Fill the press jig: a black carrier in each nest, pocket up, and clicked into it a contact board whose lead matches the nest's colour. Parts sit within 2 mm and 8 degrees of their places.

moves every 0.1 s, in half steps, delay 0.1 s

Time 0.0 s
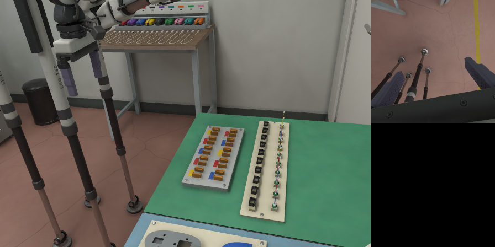C530 R428578444500600501471501404110e489525510

hold
B504498500
B513492500
B526485500
B538477500
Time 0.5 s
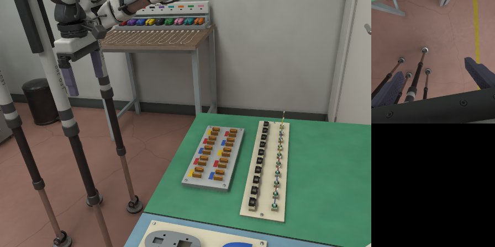C530 R430577442500600500471500404110e490525509

B548472500
B554468500
B555468500
B553469500
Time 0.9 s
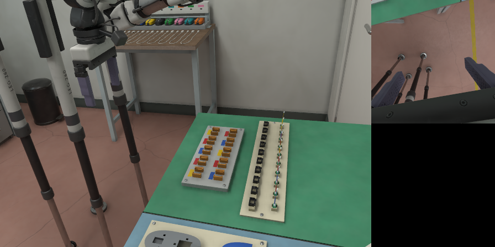C530 R446578425500600501471501404110e504525493

B547472500
B538478500
B525485500
B512493500
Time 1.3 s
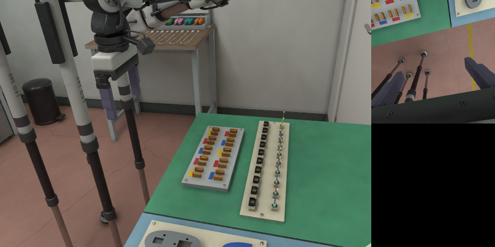C530 R460578409500600501471501404110e520525477

hold
hold
hold
hold
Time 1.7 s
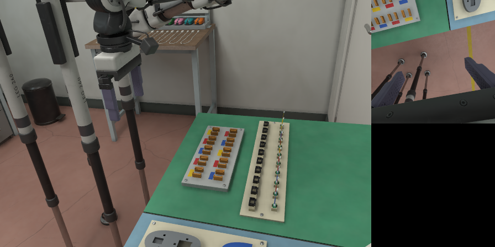C530 R461578408500600501471501404110e522525474

hold
hold
R511506496500500500460
R525516491500500500460
R548530483500500500460
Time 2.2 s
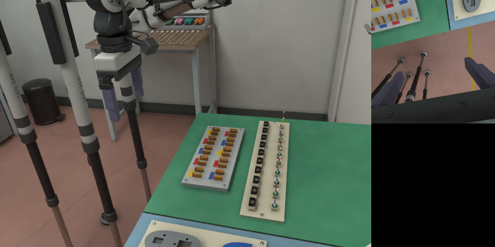C530 R462578408500600501471501404110e522526474

R565540477
R580550471
R585554468500500500460
R590556468500500500460
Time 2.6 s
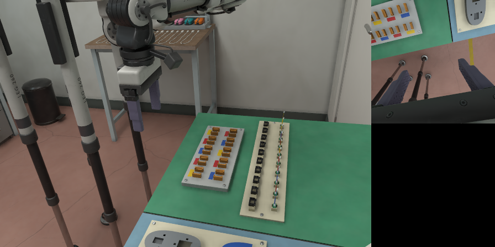C530 R474586404500600501471501404081e525531477

R590554468499500498460
R590554468
R587554467
R587556467
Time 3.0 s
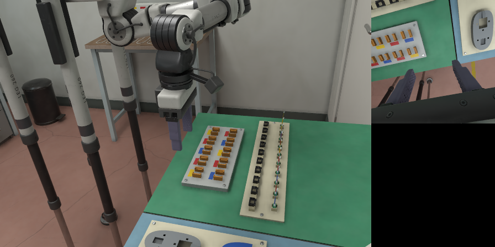C530 R492597398500600501471501404060e528538480

R587556467
R590554468
R588554469
R584556469
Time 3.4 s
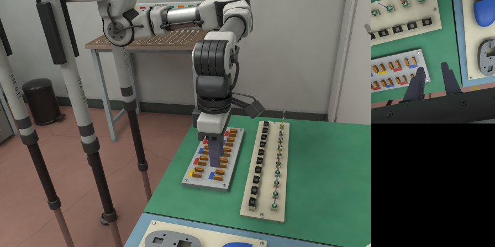C530 R510609392500600501471501404030e529546480

R577560470
R557560479
R532558487
R510546494
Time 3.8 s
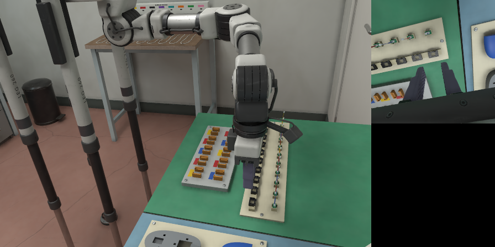C530 R525621387500600501471501404030e528553476

R503532498
R500516500
R500506500
hold
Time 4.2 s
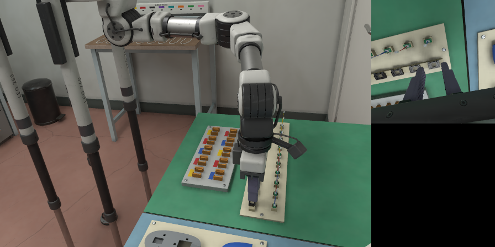C530 R527628386500600501470501404030e528556475

hold
R498506501
R497516499
R497522499
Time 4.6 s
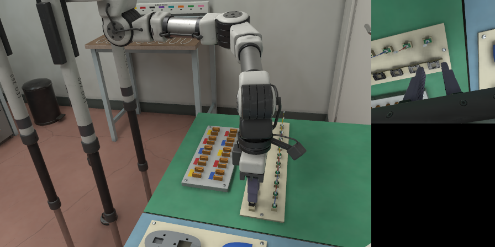C530 R527629386500600501470501404030e528556475

R497522499
R500518500
R500512500
hold
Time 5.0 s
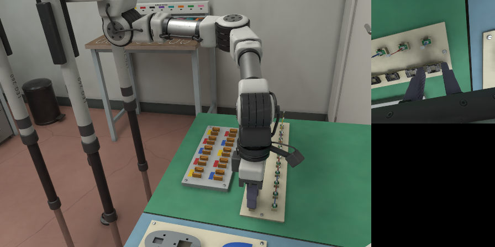C530 R526633386500600501471501404030e528559475

hold
R500500500500500500490
hold
hold
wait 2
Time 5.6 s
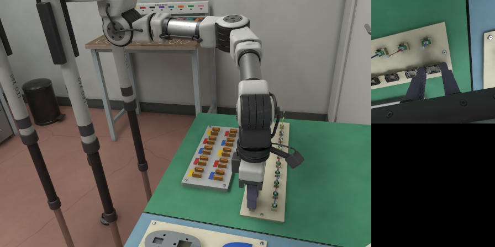C530 R526633386500600501470501404023e528559475

hold
R500498500500500500496
R498486501
R492474507
R473472529
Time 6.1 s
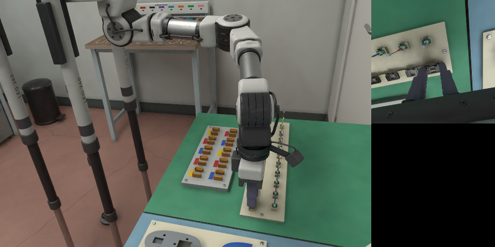C530 R526632386500600501471501404023e528559475

R449478552
R432488570
R424492577
R423498580
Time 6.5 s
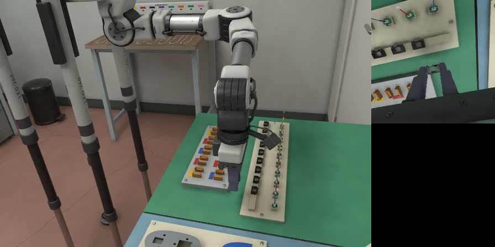C530 R515628397501600500471500404023e531555483

R424500577
R432504568
R444506556
R462506539e505508520
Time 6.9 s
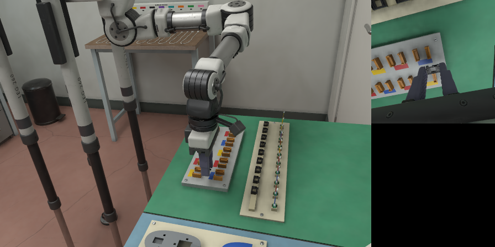C530 R501627411501600500471500404023e533553493

R475506525
R488504511
hold
R500500500
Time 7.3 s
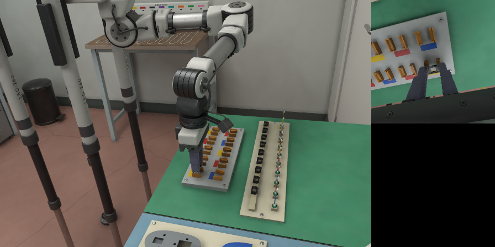C530 R496628415500600500471500404023e534554496

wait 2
R500506500
R500512500
R500514500
R500512500
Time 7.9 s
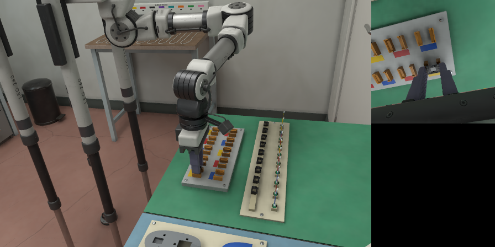C530 R496630415500600501471501404023e534554496

R500508500
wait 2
R500502500500500500510
R500502500500500500506
hold
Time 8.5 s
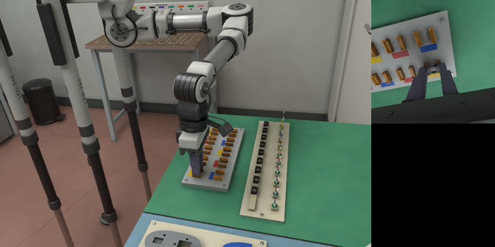C530 R496631415500600501471501404023e534555495

hold
R501494497
R502480499
R516472488
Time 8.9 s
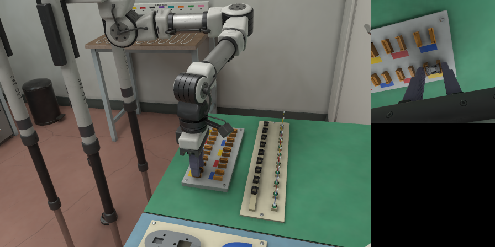C530 R496631415500600501470501404031e534555495

R543474474
R568492457
R584504449
R587508447
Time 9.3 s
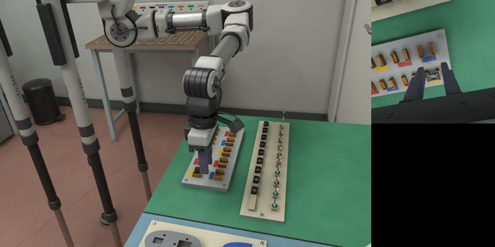C530 R504627411500600501470501404029e534553494

R587510447
R579510449
R567510456
R550506467
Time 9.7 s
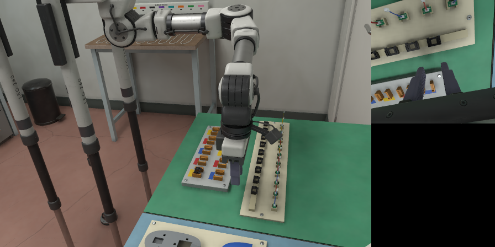C530 R521629400500600501470501404029e532555488

R532504480
R519502489
hold
hold
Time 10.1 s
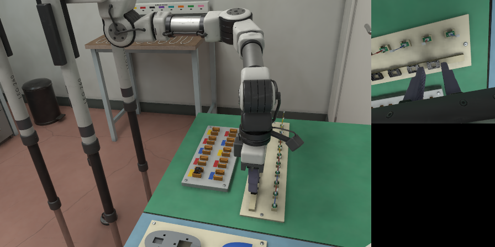C530 R529630396500600501471501404029e531556485

hold
hold
R500508500
R500516500
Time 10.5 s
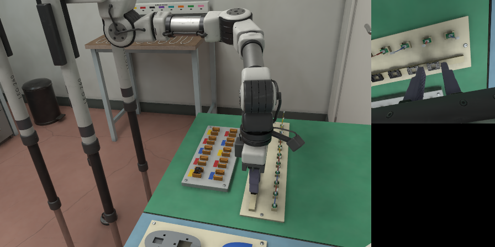C530 R529630396500600501470501404029e531556485

R500518500
R500514500
hold
hold
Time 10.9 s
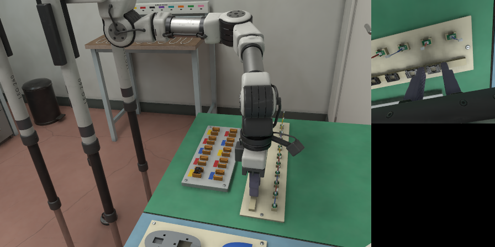C530 R529633396500600501470501404029e531558484

hold
R500500500500500500490
hold
hold
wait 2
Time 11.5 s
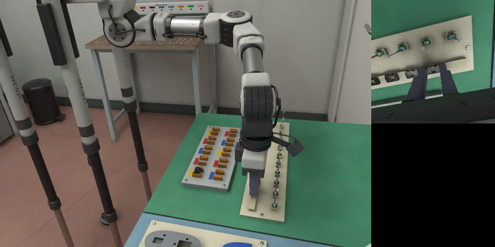C530 R529633396500600501470501404023e531558484

hold
R500494500
R498482501
R487474510
R465474528
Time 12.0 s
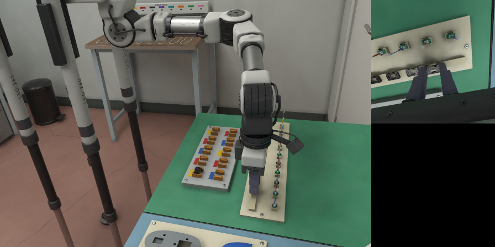C530 R529631396500600501470501404023e531557484

R445478545
R434486555
R434496555
R444502547
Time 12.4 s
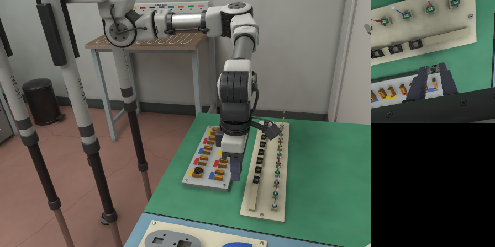C530 R518627404501600500470501404023e533554491

R458506535
R472506523
R484506513
hold
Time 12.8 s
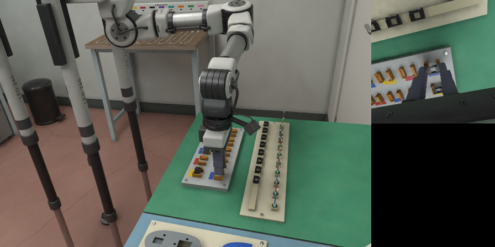C530 R510628411500600501471501404023e534553496

hold
hold
R500506500
R500512500
R500514500
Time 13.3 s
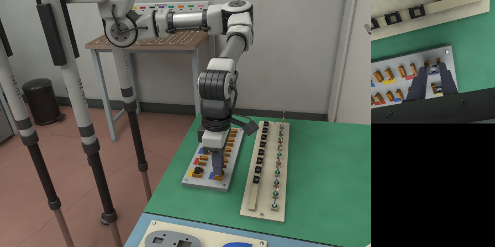C530 R509629411500600501471501404023e534553496

R499512498
hold
hold
hold
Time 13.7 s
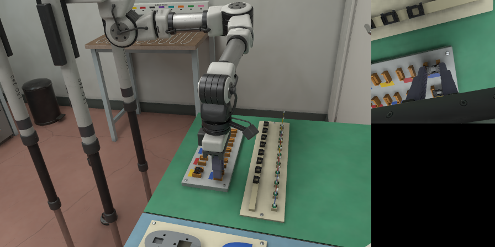C530 R509631411500600501471501404023e534554496

R500500500500500500510
R500500500500500500506
hold
hold
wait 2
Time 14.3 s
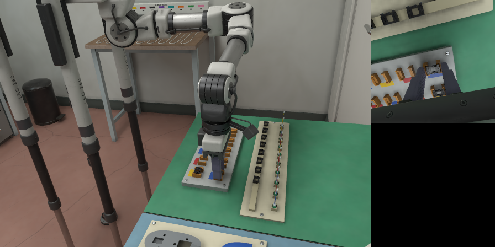C530 R509631411500600501470501404029e534554496

R500496500
R502486499e502502503
R516478496
R540482489
R564494483
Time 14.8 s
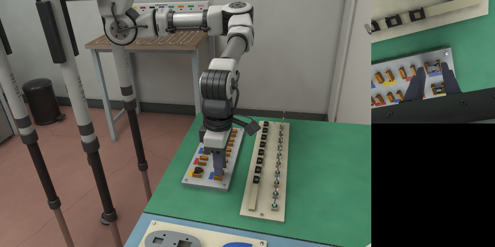C530 R511628410500600501470501404029e534554496

R577504478
R577510478
R565510482
R549508486
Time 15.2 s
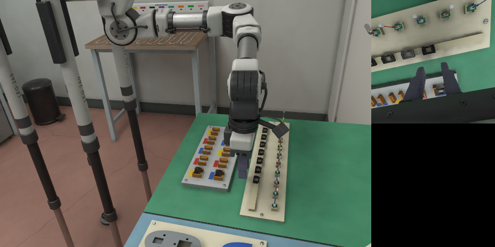C530 R526629407500600501471501404029e534555495

R534506490
R518502495
hold
R502500499
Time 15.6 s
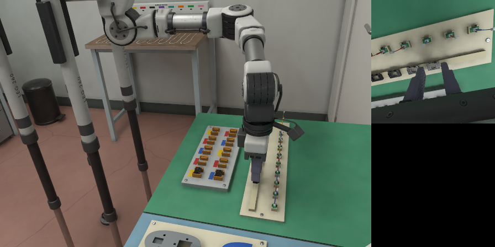C530 R532630405500600501470501404029e534556494

hold
hold
R500508500
R500516500
R500518500
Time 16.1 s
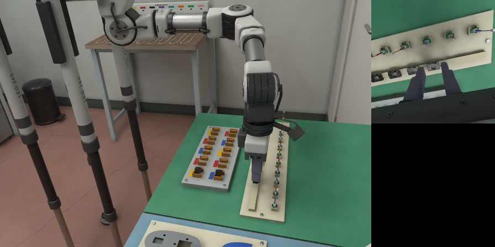C530 R532630405500600501470501404029e534556494

R500514500
hold
hold
hold
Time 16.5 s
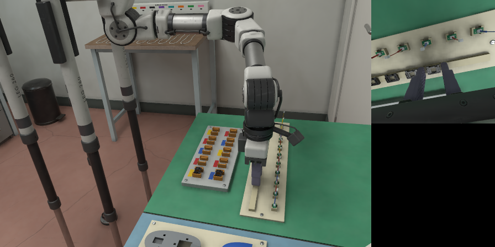C530 R532633405500600501470501404029e534557494

R500500500500500500490
hold
hold
hold
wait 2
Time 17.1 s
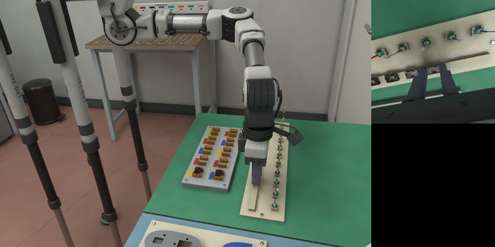C530 R532633405500600501470501404023e534557494

R498494501
R498482501
R484472512
R459474530
R433482549
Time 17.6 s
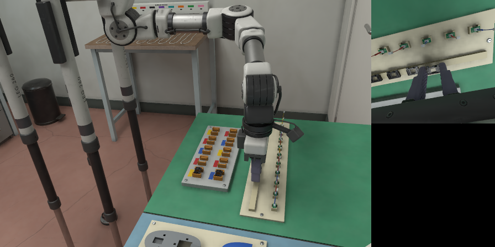C530 R531630406500600501471501404023e534556495

R421488560
R416494563
R414500564
R422502557
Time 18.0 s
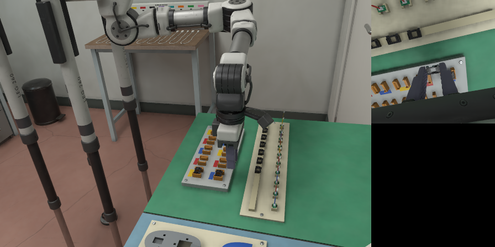C530 R516627416501600500471500404023e535552503

R435504548
R452506536e501506513
R465506524e500512509
R480504513e500504504
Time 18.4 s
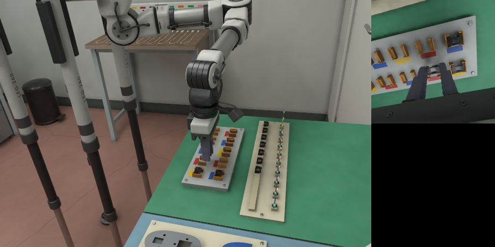C530 R502628426500600501471501404023e535552508

Re500502504
hold
hold
hold
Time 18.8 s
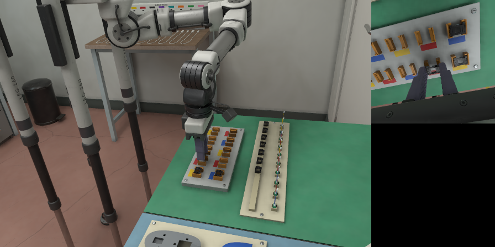C530 R500628428500600501471501404023e535553509

R500508500
R502512499
R502514499
R500512500
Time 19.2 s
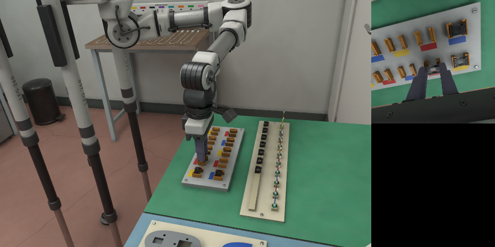C530 R500629428500600501471501404023e535553509

hold
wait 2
R500500500500500500510
R500500500500500500506
hold
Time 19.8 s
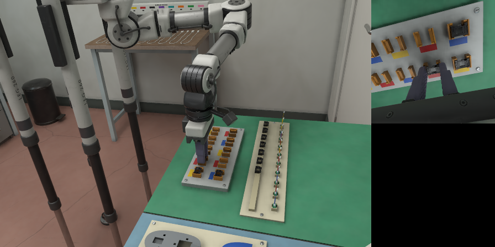C530 R500631428500600501470501404023e535554509

hold
hold
hold
R502494499
R502482499
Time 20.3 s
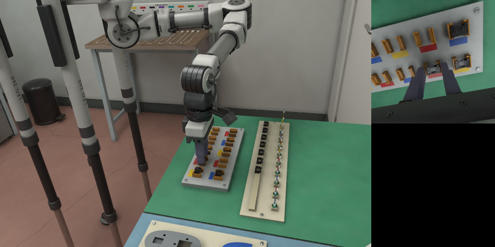C530 R500631428500600501470501404029e535554509

R517476493
R543480483
R571492472
R591504465
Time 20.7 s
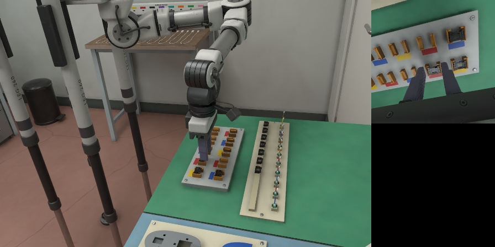C530 R504627426500600501470501404029e535552509

R596510462
R594510463
R583508465
R570508470
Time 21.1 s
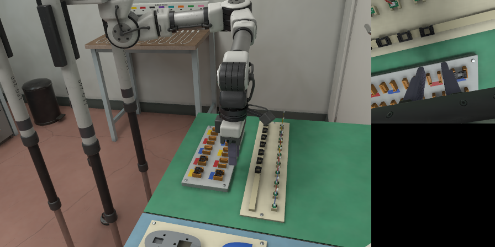C530 R523628419500600501471501404029e535553507

R553506480
R536504487
R520502491
hold
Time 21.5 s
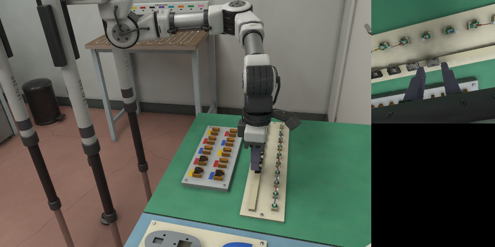C530 R534630415500600501470501404029e535555504

hold
hold
hold
R500508500
R500516500
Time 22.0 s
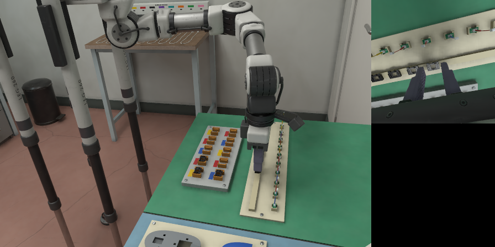C530 R535630414500600501470501404029e535555503

R500518500
R500514500
hold
hold
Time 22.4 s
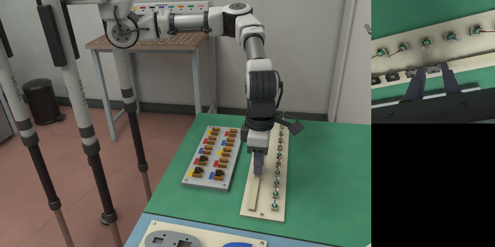C530 R535633415500600501471501404029e535556503

hold
R500500500500500500490
hold
hold
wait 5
